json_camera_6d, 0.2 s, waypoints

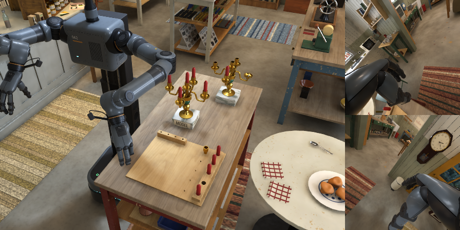R -644 -49 1298, 0 77 63, -38 59 -72, 96, tips 17 -13 122, 29 106 123, 6 107 125, -18 107 121. L -195 161 1192, 0 77 63, -42 -57 70, 41, tips 17 -18 124, 26 -76 125, 6 -76 125, -13 -41 66. Base. Camera 1205, 0 -78 -63
{"right": {"position": [-0.644, -0.049, 1.298], "rotation": [0.927, 0.237, -0.291, -0.375, 0.587, -0.718], "gripper": 0.096, "thumb": [0.017, -0.013, 0.122], "index": [0.029, 0.106, 0.123], "middle": [0.006, 0.107, 0.125], "ring": [-0.018, 0.107, 0.121]}, "left": {"position": [-0.195, 0.161, 1.192], "rotation": [-0.906, 0.265, -0.330, -0.423, -0.574, 0.701], "gripper": 0.041, "thumb": [0.017, -0.018, 0.124], "index": [0.026, -0.076, 0.125], "middle": [0.006, -0.076, 0.125], "ring": [-0.013, -0.041, 0.066]}, "base": [0.000, 0.000, 0.000]}

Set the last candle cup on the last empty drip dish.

{"right": {"position": [-0.643, -0.050, 1.299], "rotation": [0.927, 0.238, -0.291, -0.375, 0.585, -0.719], "gripper": 0.096, "thumb": [0.017, -0.013, 0.122], "index": [0.029, 0.106, 0.124], "middle": [0.006, 0.107, 0.125], "ring": [-0.018, 0.107, 0.121]}, "left": {"position": [-0.195, 0.161, 1.193], "rotation": [-0.906, 0.264, -0.330, -0.423, -0.574, 0.701], "gripper": 0.041, "thumb": [0.017, -0.018, 0.123], "index": [0.026, -0.075, 0.125], "middle": [0.006, -0.076, 0.125], "ring": [-0.013, -0.040, 0.067]}, "base": [0.000, 0.000, 0.000]}
